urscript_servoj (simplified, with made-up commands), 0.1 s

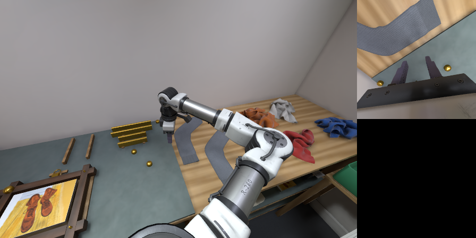R joints 69 94 -85 108 -84 94 150, 698 -123 936, -1 0 -100, -94 35 1, 46. Torso joints 624. Base. Camera 251 -25 1426, 74 -23 -64, -30 -96 0
servoj([1.2098, 1.6418, -1.4809, 1.8901, -1.4709, 1.6370, 2.6181])
rq_move(148)
set_torso([0.624])
set_base([0.000, 0.000, 0.0000])

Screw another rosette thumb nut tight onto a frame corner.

servoj([1.1947, 1.6391, -1.4822, 1.8711, -1.4754, 1.6391, 2.5005])
set_base([0.000, 0.000, 0.0001])
